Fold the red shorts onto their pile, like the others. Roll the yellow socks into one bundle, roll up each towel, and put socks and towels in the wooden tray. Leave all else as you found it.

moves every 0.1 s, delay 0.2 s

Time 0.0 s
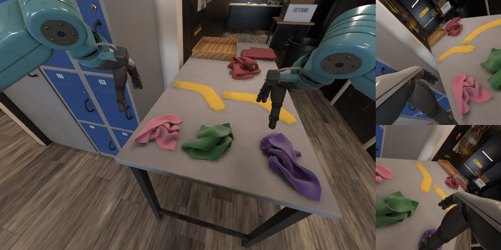C543 R554565334500600500511500599096t515488623i521606624m504606625e611543276 L459557342500600500488500401096t515512623i521394624m504394625e393539295 E507543

hold
E492500
E473500
E444500
E413499
E386499
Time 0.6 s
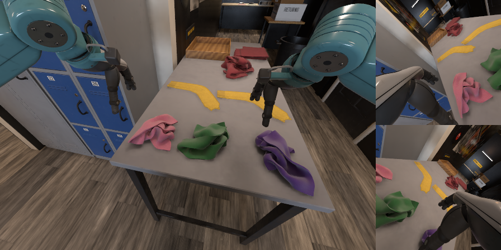C543 R543565339500600500501500600096t515488623i521606624m504606625e606543287 L448557337500600500498500400096t515512623i521394624m504394625e387539284 E501543

E364499
E351499
E346499
E351500
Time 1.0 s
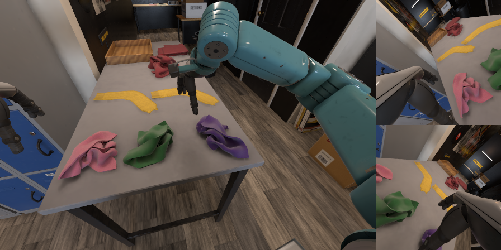C543 R489565348500600500455500589096t515488623i521606624m504606625e569543330 L405558302500600500544500410096t515512623i521394624m504394625e375539227 E474543

E365500
E386500
E415499
E448499
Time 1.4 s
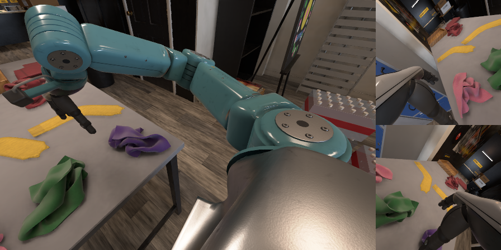C543 R416565313500600500408500539096t515488623i521606624m504606625e488543351 L382558224500600500592500461096t515512623i521394624m504394625e408539147 E433543

hold
hold
hold
hold
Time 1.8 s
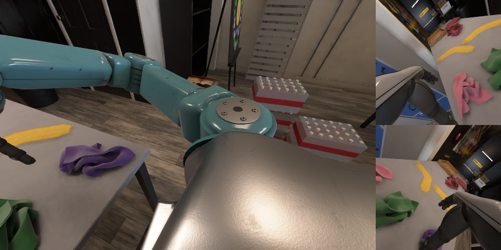C543 R403565297500600500402500522096t515488623i521606624m504606625e467543347 L385558203500600500597500478096t515512623i521394624m504394625e425539132 E423543

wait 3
E511500
E534500
E565500
E596500
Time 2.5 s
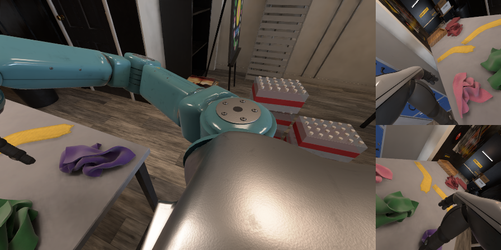C543 R406565302500600500404500527096t515488623i521606624m504606625e472543349 L384558208500600500596500473096t515512623i521394624m504394625e420539136 E426543

E622500
E640500
E649500
E648500
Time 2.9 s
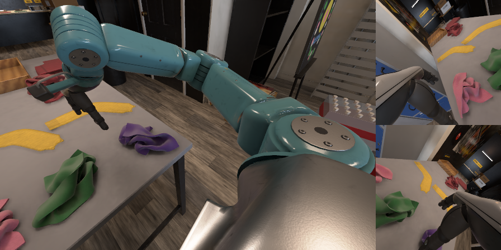C543 R442565333500600500422500563096t515488623i521606624m504606625e521543350 L384558256500600500578500437096t515512623i521394624m504394625e389539175 E449543

E637500
E616500
E588500
E554500
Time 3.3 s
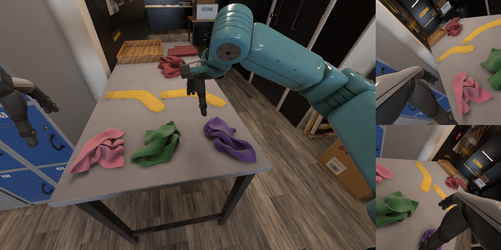C543 R521565346500600500481500598096t515488623i521606624m504606625e593543308 L427558325500600500519500402096t515512623i521394624m504394625e379539260 E489543

hold
hold
hold
hold
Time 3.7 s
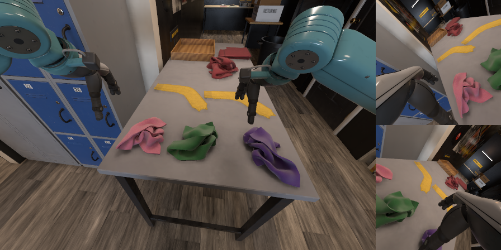C543 R542565340500600500499500600096t515488623i521606624m504606625e605543289 L446558336500600500500500400096t515512623i521394624m504394625e386539282 E500543

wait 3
B500496500
B499487500
B498476500
B497465500
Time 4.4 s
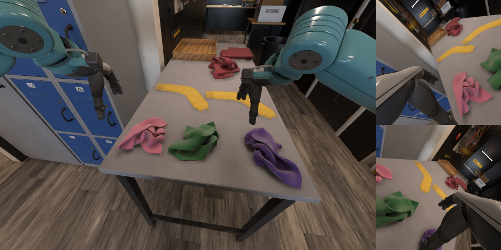C543 R542565340500600500500500600096t515488623i521606624m504606625e606543289 L446558336500600500500500400096t515512623i521394624m504394625e387539282 E500543

B497456500
B496449500
B496443500
B495439500
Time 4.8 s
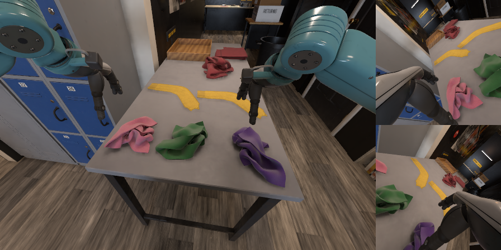C543 R542565340500600500500500600096t515488623i521606624m504606625e609543288 L446558336500600500500500400096t515512623i521394624m504394625e389539282 E500543

B495436500
B495436501
B496437501
B496441500
